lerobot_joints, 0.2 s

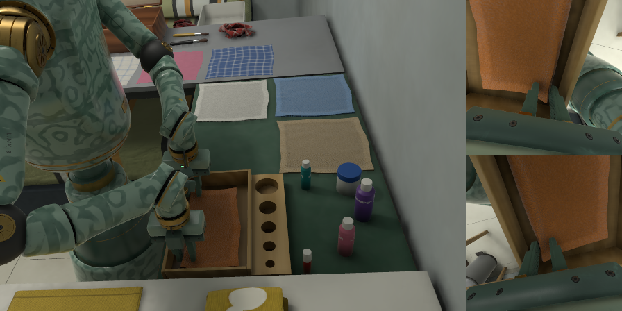R joints -8 61 -26 118 70 -88 -17, 268 -352 797, 1 1 -100, 99 -15 1, 20. L joints 45 -16 -87 68 72 -105 17, 289 -153 798, -1 0 -100, -99 16 1, 20. Torso joints 389. Base. Camera 387 -948 1537, 2 78 -63, 99 -10 -10
{"right_j1.pos": -7.9, "right_j2.pos": 60.6, "right_j3.pos": -25.6, "right_j4.pos": 118.5, "right_j5.pos": 69.6, "right_j6.pos": -87.6, "right_j7.pos": -16.9, "right_grip.pos": 18, "left_j1.pos": 44.6, "left_j2.pos": -15.5, "left_j3.pos": -86.6, "left_j4.pos": 67.7, "left_j5.pos": 72.3, "left_j6.pos": -104.8, "left_j7.pos": 17.1, "left_grip.pos": 18, "t1.pos": 388.6, "forward.pos": 0.0, "left.pos": 0.0, "turn_left.pos": 0.0}

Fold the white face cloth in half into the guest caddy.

{"right_j1.pos": -7.5, "right_j2.pos": 62.7, "right_j3.pos": -24.9, "right_j4.pos": 120.9, "right_j5.pos": 72.0, "right_j6.pos": -89.0, "right_j7.pos": -15.1, "right_grip.pos": 18, "left_j1.pos": 45.6, "left_j2.pos": -15.1, "left_j3.pos": -85.7, "left_j4.pos": 70.3, "left_j5.pos": 74.7, "left_j6.pos": -108.1, "left_j7.pos": 19.3, "left_grip.pos": 18, "t1.pos": 388.7, "forward.pos": 0.0, "left.pos": 0.0, "turn_left.pos": 0.0}
